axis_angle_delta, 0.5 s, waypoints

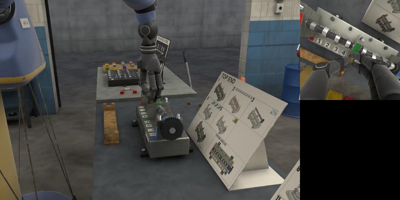R 672 -296 181, 1 1 -100, 45 -89 0, 6, tips 0 -14 176, 15 14 178, -15 14 177. Base. Camera 561 -1335 513, 10 94 -31, 99 -11 -2

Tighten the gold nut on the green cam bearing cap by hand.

position: 0.4 0.0 0.0; rotation: 0.00 0.00 -1.00 54.6; gripper: 0.0; thumb: 0.0 0.6 -0.2; index: 0.0 -0.6 -0.2; middle: 0.0 -0.4 -0.1
